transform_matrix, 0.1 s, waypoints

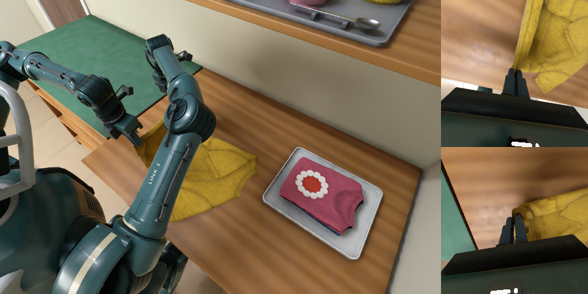R 559 -19 932, 8 -5 -100, -9 -100 5, 6. L 348 1 933, 11 -13 -99, -7 -99 12, 4. Base. Camera 73 -424 1492, 53 26 -81, 43 -90 -1
right matrix: 0.993 -0.089 0.082 0.559 -0.085 -0.995 -0.052 -0.019 0.086 0.045 -0.995 0.932; gripper: 0.006
left matrix: 0.991 -0.075 0.112 0.348 -0.060 -0.990 -0.127 0.001 0.120 0.120 -0.986 0.933; gripper: 0.004
base: 0.000 0.000 0.000

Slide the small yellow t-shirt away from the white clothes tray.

right matrix: 0.989 -0.099 0.107 0.560 -0.089 -0.992 -0.092 -0.004 0.115 0.082 -0.990 0.919; gripper: 0.007
left matrix: 0.984 -0.090 0.154 0.351 -0.059 -0.978 -0.200 0.020 0.168 0.188 -0.968 0.920; gripper: 0.002
